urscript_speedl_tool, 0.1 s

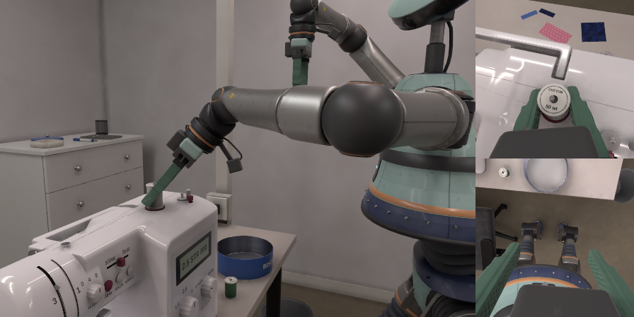R 164 -5 964, 0 100 0, 37 0 93, 80. L -161 191 659, -64 77 2, 4 1 100, 29. Camera 488, 0 17 98, 100 -1 0

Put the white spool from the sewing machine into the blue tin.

speedl(in_tool([0.000, 0.000, 0.000, 0.00, 0.00, 0.00]), a=5) # right
rq_move(0) # right
speedl(in_tool([0.000, 0.000, 0.000, 0.00, 0.00, 0.00]), a=5) # left
rq_move(254) # left
